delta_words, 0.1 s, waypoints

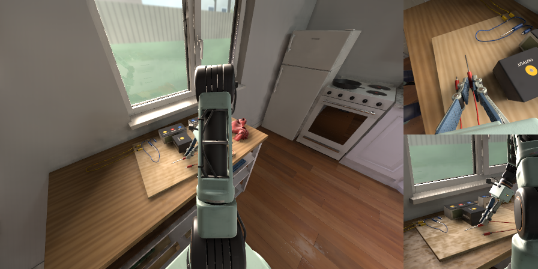R -77 573 542, -54 83 -17, -40 -7 91, 12. Base. Camera 639, 0 62 79, 100 0 0

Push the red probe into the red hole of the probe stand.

R right 10 up 60 away 40 tipaway 12 ccw 7 tipright 11 close 11 B500500500
